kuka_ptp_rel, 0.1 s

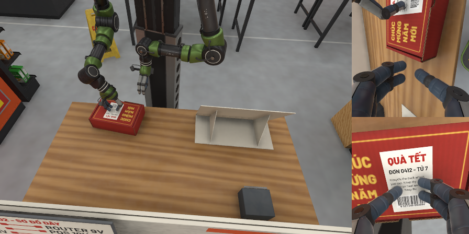R joints -14 -17 101 40 -82 90, 325 -90 96, 1 -1 -100, 15 -99 1, 24, tips 0 -21 146, 12 20 146, -12 19 146. L joints -85 -27 115 -4 -88 94, 201 33 152, 68 10 -72, -71 -11 -69, 13, tips 0 15 145, 12 -15 146, -12 -15 146. Torso joints 822. Base. Camera 878 457 955, -57 -19 -80, -35 94 2

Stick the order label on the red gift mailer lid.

R: PTP_REL {A1 -0.32, A2 -1.20, A3 0.31, A4 0.08, A5 0.88, A6 -0.32}
R: GRIP(25.1)
L: PTP_REL {A1 0.05, A2 0.01, A3 -0.02, A4 0.01, A5 0.01, A6 -0.05}
L: GRIP(13.5)
